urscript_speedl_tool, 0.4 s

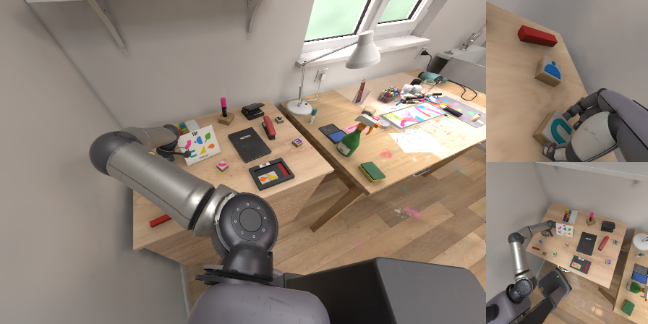R -324 585 372, 0 100 0, -63 0 -77, 24, tips 13 14 105, 13 63 106, 5 37 62, -8 34 55. Base. Head -83 52. Camera 1409, 0 79 62, 100 0 0

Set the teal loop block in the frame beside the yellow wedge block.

speedl(in_tool([0.033, -0.030, -0.071, 0.00, 0.00, -0.11]), a=5)
rq_move(232)
set_thumb([0.001, 0.038, -0.008])
set_index([0.003, -0.034, -0.010])
set_middle([0.000, 0.001, -0.012])
set_ring([0.000, 0.000, -0.007])
set_base([0.000, 0.000, 0.000])
set_head([0.00, 0.00])
